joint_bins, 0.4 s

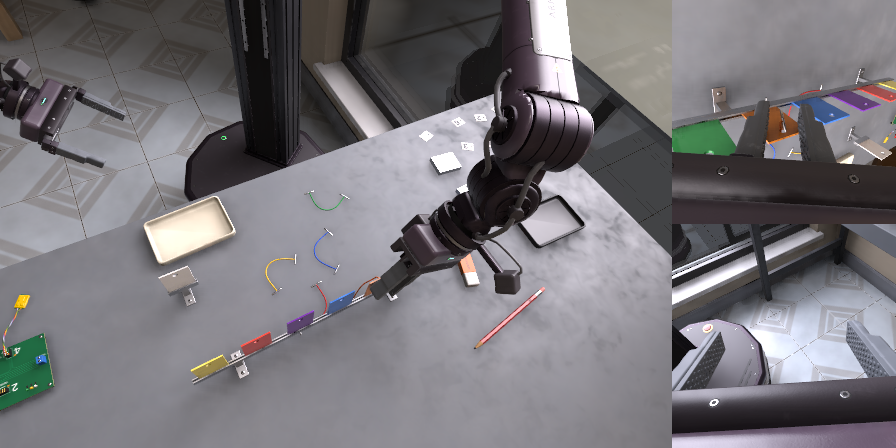R joints 68 34 -123 73 -14 47 -147, 410 -52 807, -30 80 -52, 93 36 1, 110. L joints 27 72 -40 61 -53 21 -57, 506 530 880, 44 -36 -82, 64 -52 57, 25. Torso joints 801. Camera 749 499 1410, -50 -12 -86, -38 92 9

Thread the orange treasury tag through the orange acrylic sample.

128 128 128 128 128 128 128 255 127 128 128 129 128 128 129 1 128
